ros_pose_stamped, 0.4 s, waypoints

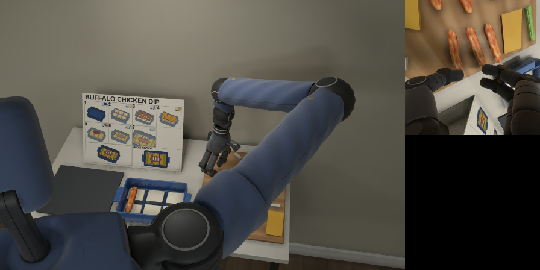R 699 -498 88, -11 15 -98, -58 79 19, 33, tips 0 -28 159, 15 27 160, -15 27 160. Camera -334 -163 1332, 69 -19 -70, -28 -96 -2
pose: {position: {x: 0.6990, y: -0.4984, z: 0.0885}, orientation: {x: 0.311, y: -0.946, z: -0.090, w: 0.028}}
gripper: {position: 0.0329}
thumb: {thumb_x: 0.0000, thumb_y: -0.0285, thumb_z: 0.1585}
index: {index_x: 0.0152, index_y: 0.0271, index_z: 0.1600}
middle: {middle_x: -0.0152, middle_y: 0.0267, middle_z: 0.1601}

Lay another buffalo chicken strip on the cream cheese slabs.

pose: {position: {x: 0.6999, y: -0.5447, z: 0.0664}, orientation: {x: 0.379, y: -0.923, z: -0.064, w: 0.027}}
gripper: {position: 0.0330}
thumb: {thumb_x: 0.0000, thumb_y: -0.0290, thumb_z: 0.1586}
index: {index_x: 0.0152, index_y: 0.0272, index_z: 0.1599}
middle: {middle_x: -0.0152, middle_y: 0.0271, middle_z: 0.1600}
